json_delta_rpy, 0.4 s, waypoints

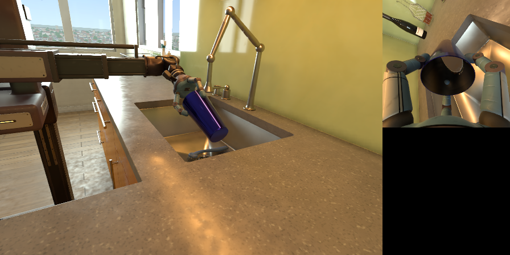R 362 685 1000, 92 3 -39, -39 -5 -92, 76, tips 0 -44 146, 40 25 146, -41 25 146. Camera 908 354 1197, -80 45 -40, 47 88 5

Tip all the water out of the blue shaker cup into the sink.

{"arm": {"position": {"x": -6.4, "y": -0.8, "z": 45.3}, "rotation": {"roll": 0.3, "pitch": -11.0, "yaw": 0.0}, "grip": 0.43, "thumb": {"thumb_x": 0.0, "thumb_y": 20.9, "thumb_z": -5.4}, "index": {"index_x": -34.0, "index_y": -16.3, "index_z": -11.0}, "middle": {"middle_x": 35.0, "middle_y": -15.0, "middle_z": -10.0}}}
